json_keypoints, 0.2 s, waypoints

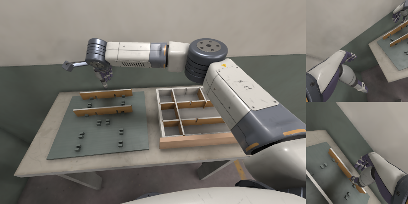R 627 122 946, -1 0 -100, 97 26 -1, 31, tips 15 24 125, 21 70 125, 4 70 125, -13 70 122, -27 72 110. L 370 504 1149, 0 0 -100, -100 0 0, 96, tips 15 12 123, 21 -106 124, 4 -106 125, -13 -107 122, -28 -104 102. Base. Head -11 50. Camera 126 -15 1354, 64 -13 -76, -19 -98 0
{"right": {"points": [627.4, 122.2, 1066.5, 602.1, 115.5, 946.6, 651.5, 128.8, 946.3], "thumb": [15.0, 23.6, 124.7], "index": [21.0, 70.0, 125.5], "middle": [3.7, 69.6, 125.3], "ring": [-12.8, 70.2, 122.0], "little": [-27.5, 72.0, 109.6]}, "left": {"points": [370.4, 503.5, 1269.1, 312.4, 503.7, 1149.1, 428.4, 503.6, 1149.1], "thumb": [15.0, 12.0, 123.1], "index": [21.1, -105.6, 124.2], "middle": [4.0, -106.2, 125.3], "ring": [-12.6, -106.9, 121.5], "little": [-28.1, -104.4, 102.2]}, "base": [0.0, 0.0, 0.000], "head": [-0.196, 0.867]}

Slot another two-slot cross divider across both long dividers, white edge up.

{"right": {"points": [641.8, 147.7, 1042.5, 616.0, 146.3, 922.4, 668.0, 149.1, 922.5], "thumb": [14.9, 23.1, 124.7], "index": [21.0, 69.8, 125.4], "middle": [3.8, 69.8, 125.3], "ring": [-12.8, 70.3, 122.0], "little": [-27.9, 71.2, 109.1]}, "left": {"points": [370.3, 503.3, 1269.1, 312.4, 503.3, 1149.0, 428.4, 503.2, 1149.1]}, "base": [0.0, -0.3, 0.000], "head": [-0.193, 0.866]}
